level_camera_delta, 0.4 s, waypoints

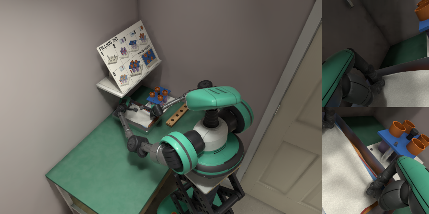R -52 1223 1155, -19 98 8, 5 -7 100, 0, tips 11 50 119, 21 41 122, 6 64 122, -10 43 56, -22 42 51. L -215 1217 1267, 11 86 50, -5 51 -86, 0, tips 14 -41 121, 23 -44 124, 6 -55 122, -10 -43 56, -22 -42 51. Base. Camera 1273, 1 70 71, 100 -1 0

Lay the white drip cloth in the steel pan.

R504501506499500499500t507513494i498492496m500495498r499500500l500500501 L504502506500500500500t505483492i496512494m499505498r500500500l500500500
